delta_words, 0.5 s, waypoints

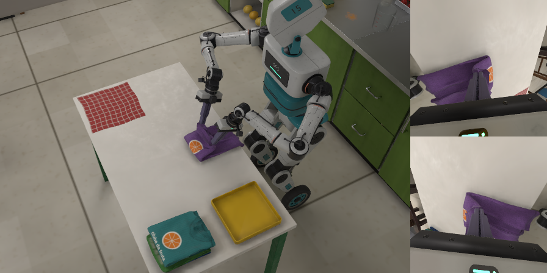R -25 1659 1479, -25 88 -40, 81 42 41, 2. L 37 1658 1344, -47 88 2, -81 -42 -40, 3. Base. Camera 2557, 0 77 64, 100 1 0

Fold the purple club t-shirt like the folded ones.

R left 1 down 1 close 2 L left 1 down 1 tipaway 0 close 3 B407500499
